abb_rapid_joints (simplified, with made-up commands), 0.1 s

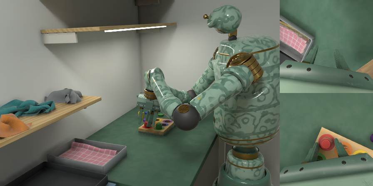R joints 38 16 -39 107 70 -127 74, 496 -103 51, 30 9 -95, 29 -96 0, 48. L joints 65 36 -57 117 110 -136 26, 470 164 151, 21 0 -98, -98 0 -21, 51. Torso joints 310. Base. Camera 331 1336 579, 13 -96 -24, -99 -12 -5
T_ROB_R: MoveAbsJ [38.3,16.2,-39.5,106.6,70.0,-126.7,73.6], v10, fine, tool0;
T_ROB_R: g_MoveTo 47.5;
T_ROB_L: MoveAbsJ [65.1,36.3,-56.6,116.6,110.2,-136.2,26.0], v10, fine, tool0;
T_ROB_L: g_MoveTo 50.5;
Set_torso [310.3];
Set_base [0.0,0.0,0.0];

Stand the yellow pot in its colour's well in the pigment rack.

T_ROB_R: MoveAbsJ [38.7,16.3,-39.2,107.2,71.3,-128.1,74.6], v30, fine, tool0;
Set_base [0.0,-0.2,0.0];
